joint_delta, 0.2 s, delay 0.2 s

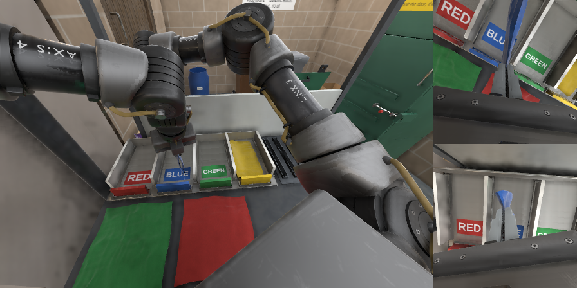R joints 118 10 -116 78 -70 12 -14, 662 -137 218, 34 -5 -94, -15 -99 0, 2. L joints 128 -15 -107 95 -65 15 13, 472 -107 218, 34 -4 -94, -15 -99 -1, 2. Torso joints 719. Base. Head -32 43. Camera 121 -44 564, 62 -38 -68, -52 -85 0

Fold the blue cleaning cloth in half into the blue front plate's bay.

R497531491494473487548503 L489503487472538495393498 B500500500 E501500
